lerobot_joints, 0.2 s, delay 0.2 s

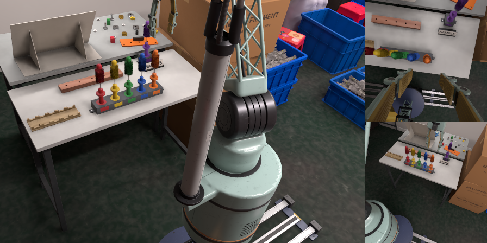R joints 13 29 107 0 43 -14, 726 -167 1141, 1 0 -100, 0 -100 0, 80. Torso joints 217. Base. Camera -435 635 1858, 56 -49 -67, -57 -81 11
{"j1.pos": 13.5, "j2.pos": 29.2, "j3.pos": 107.5, "j4.pos": 0.1, "j5.pos": 42.6, "j6.pos": -13.6, "grip.pos": 46, "t1.pos": 216.8, "forward.pos": 0.0, "left.pos": 0.0, "turn_left.pos": 0.0}

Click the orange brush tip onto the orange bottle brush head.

{"j1.pos": 13.5, "j2.pos": 29.2, "j3.pos": 107.1, "j4.pos": 0.0, "j5.pos": 43.4, "j6.pos": -13.5, "grip.pos": 46, "t1.pos": 216.7, "forward.pos": 0.0, "left.pos": -0.1, "turn_left.pos": 0.0}
